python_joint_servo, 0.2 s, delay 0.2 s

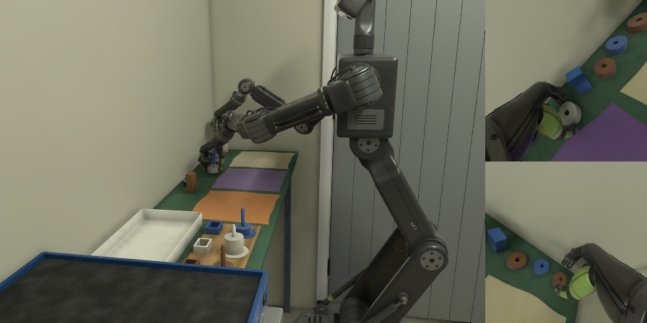R joints 36 30 0 87 30 -86 -1, 578 -383 123, 0 0 -100, 100 0 0, 42, tips 15 18 125, 24 76 125, 7 75 125, -10 40 66, -21 39 59. L joints 66 -7 -84 58 35 -62 58, 569 -138 28, -1 -1 -100, -96 26 0, 41, tips 15 -16 124, 24 -73 125, 6 -72 125, -10 -40 58, -21 -40 54. Torso joints 477. Base. Camera 135 1478 532, 18 -94 -28, -98 -18 -2
right.servo_j([0.626, 0.526, 0.000, 1.523, 0.525, -1.510, -0.025])
right.gripper.move(0.042)
right.move_thumb(0.015, 0.018, 0.125)
right.move_index(0.024, 0.076, 0.125)
right.move_middle(0.007, 0.075, 0.125)
right.move_ring(-0.010, 0.040, 0.066)
right.move_little(-0.021, 0.039, 0.059)
left.servo_j([1.158, -0.118, -1.466, 1.005, 0.610, -1.075, 1.019])
left.gripper.move(0.041)
left.move_thumb(0.015, -0.016, 0.124)
left.move_index(0.024, -0.073, 0.125)
left.move_middle(0.006, -0.072, 0.125)
left.move_ring(-0.010, -0.040, 0.058)
left.move_little(-0.021, -0.040, 0.054)
torso.move(0.477)
base.move(0.000, 0.000, 0.000)

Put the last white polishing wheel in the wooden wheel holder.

right.move_index(0.024, 0.075, 0.126)
right.move_middle(0.006, 0.076, 0.125)
left.servo_j([1.298, -0.038, -1.476, 1.186, 0.736, -1.195, 1.055])
left.gripper.move(0.026)
left.move_thumb(0.016, -0.031, 0.122)
left.move_index(0.023, -0.067, 0.124)
left.move_middle(0.006, -0.066, 0.124)
left.move_ring(-0.010, -0.042, 0.057)
left.move_little(-0.022, -0.042, 0.051)
